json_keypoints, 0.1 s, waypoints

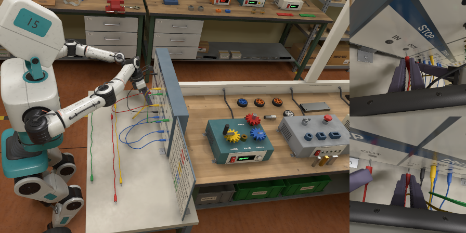R 624 17 80, 35 -31 -88, -20 -95 26, 11. L 639 113 93, 42 -81 -41, -11 -49 86, 11. Base. Camera 116 -1151 1204, 37 63 -68, 91 -39 13
{"right": {"points": [582.2, 55.0, 186.4, 627.3, 31.9, 76.6, 621.1, 2.9, 84.4]}, "left": {"points": [589.4, 210.4, 141.6, 637.8, 105.4, 106.0, 641.2, 120.4, 79.6]}, "base": [0.0, 0.0, 0.000]}

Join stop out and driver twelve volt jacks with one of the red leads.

{"right": {"points": [583.4, 53.9, 185.7, 629.0, 25.5, 77.9, 624.9, 6.3, 83.2]}, "left": {"points": [601.1, 207.3, 140.9, 650.1, 104.9, 100.6, 652.3, 114.8, 83.3]}}
